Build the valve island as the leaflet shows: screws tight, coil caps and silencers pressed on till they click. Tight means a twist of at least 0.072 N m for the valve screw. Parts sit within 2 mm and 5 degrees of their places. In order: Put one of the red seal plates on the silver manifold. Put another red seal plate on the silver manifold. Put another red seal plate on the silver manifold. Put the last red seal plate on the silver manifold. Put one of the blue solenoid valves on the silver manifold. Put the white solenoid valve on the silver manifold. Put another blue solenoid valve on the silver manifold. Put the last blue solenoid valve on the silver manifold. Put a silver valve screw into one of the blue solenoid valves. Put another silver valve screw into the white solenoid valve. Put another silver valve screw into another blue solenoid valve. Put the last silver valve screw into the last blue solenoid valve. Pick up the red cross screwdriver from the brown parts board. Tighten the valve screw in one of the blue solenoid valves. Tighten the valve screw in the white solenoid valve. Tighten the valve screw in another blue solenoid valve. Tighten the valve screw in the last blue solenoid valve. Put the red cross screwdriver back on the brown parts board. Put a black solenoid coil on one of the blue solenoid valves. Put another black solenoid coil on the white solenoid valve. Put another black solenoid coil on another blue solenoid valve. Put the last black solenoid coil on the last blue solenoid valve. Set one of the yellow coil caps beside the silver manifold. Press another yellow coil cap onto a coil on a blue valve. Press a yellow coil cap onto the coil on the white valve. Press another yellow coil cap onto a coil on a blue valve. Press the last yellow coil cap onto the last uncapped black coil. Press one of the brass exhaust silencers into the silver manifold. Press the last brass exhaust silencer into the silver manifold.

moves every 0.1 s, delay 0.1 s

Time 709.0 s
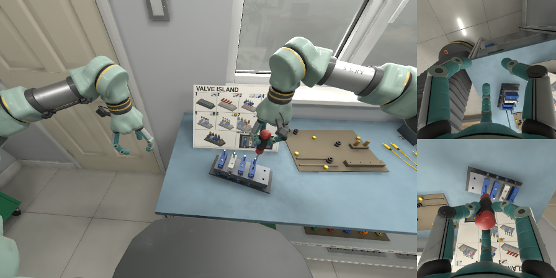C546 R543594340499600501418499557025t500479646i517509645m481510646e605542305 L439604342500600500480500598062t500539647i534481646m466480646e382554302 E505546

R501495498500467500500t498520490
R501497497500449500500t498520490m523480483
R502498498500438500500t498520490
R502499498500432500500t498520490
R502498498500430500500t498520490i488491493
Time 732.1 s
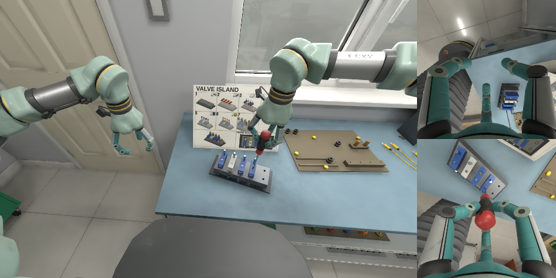C546 R545595341500600501595501470025t500479645i517509645m481510646e603528302 L439604342500600500480500598062t500539647i534481646m466480646e382554302 E505546

R501500496500571500500t498521489
R500500496500570500500t498521489
R499500497500570500500t498521489
R499500497500570500500t498521489
R498500498500571500500t498521489
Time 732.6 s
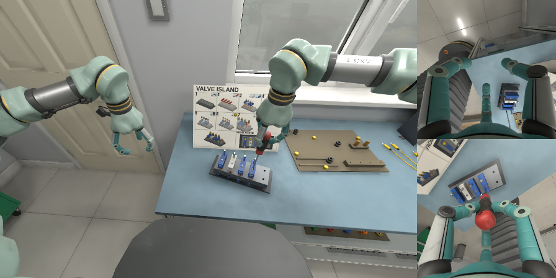C546 R544595340501600501516501401025t500479645i517509645m481510646e604531303 L439604342500600500480500598062t500539647i534481646m466480646e382554302 E505546

R498500498500571500500t498521489
R498500498500571500500t498521489
R499500499500571500500t498521489
R499500499500570500500t498521489
R499500500500570500500t498521489e497510504
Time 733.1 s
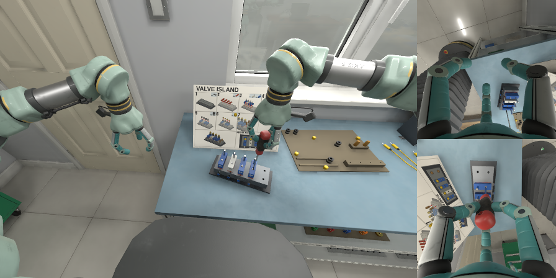C546 R543595340502600500418501442025t500479645i517509645m481510646e604536304 L439604342500600500480500598062t500539647i534481646m466480646e382554302 E505546

R499500500500570500500t498521489
R499500501500569501500t498521489
R499500501500562501500t498521489
R500500501500552500500t498521489
R501497500500532500500t498521489
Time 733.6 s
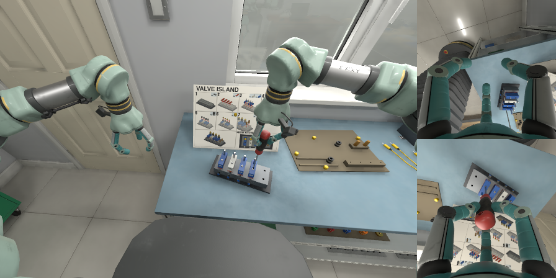C546 R543595341500600499409500542025t500479645i517509645m481510646e603541305 L439604342500600500480500598062t500539647i534481646m466480646e382554302 E505546

R501494499500512500500t498521489
R500494498500488500500t498521489m521479484
R500495497500468500500t498521489
R500498497500449500500t498521489
R501498497500437500500t498521489
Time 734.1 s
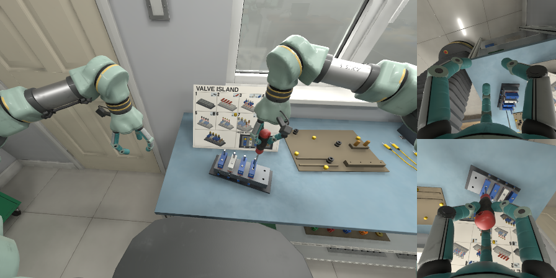C546 R543594340500600498407501538025t500479645i517509645m481509646e603541305 L439604342500600500480500598062t500539647i534481646m466480646e382554302 E505546

R502499497500431500500t498521489
R502498497500430500500t498521489
R503498497500430500500t498521489
R503498498500430500500t498521489
R503498499500430500500t498521489
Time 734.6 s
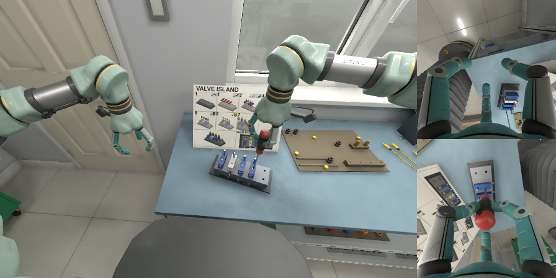C546 R543594340501600499416501445025t500479645i517509645m481509646e603535304 L439604342500600500480500598062t500539647i534481646m466480646e382554302 E505546

R503498499500430500500t498521489
R502498499501430500500t498521489
R502499499501429500500t498521489
R502499500500429500500t498521489
R502498501500429500500t498521489
